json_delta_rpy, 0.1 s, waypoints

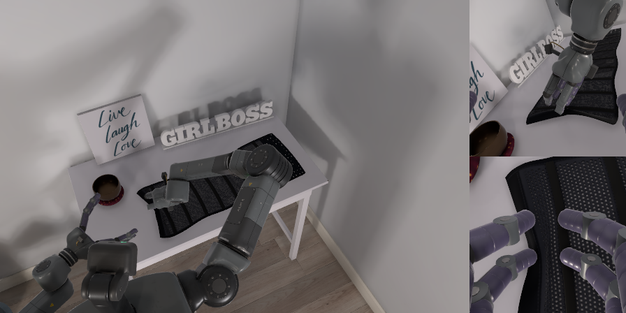R 655 -223 43, 56 20 -80, -2 -97 -26, 22, tips 22 -21 176, 22 20 176, -22 22 176, -22 -22 176. L 513 -43 248, 47 -88 -7, -82 -41 -39, 151, tips 22 88 176, 22 -88 176, -22 -88 176, -22 88 176. Camera -354 -98 1468, 58 -27 -77, -44 -90 -1

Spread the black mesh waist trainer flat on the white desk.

{"right": {"position": {"x": -0.1, "y": -0.6, "z": 13.7}, "grip": 0.26, "thumb": {"thumb_x": 0.0, "thumb_y": -8.8, "thumb_z": 0.0}, "index": {"index_x": 0.0, "index_y": 9.8, "index_z": 0.0}, "middle": {"middle_x": 0.0, "middle_y": 7.1, "middle_z": 0.0}, "ring": {"ring_x": 0.0, "ring_y": -7.9, "ring_z": 0.0}}, "left": {"position": {"x": -0.2, "y": 0.0, "z": 0.3}}}
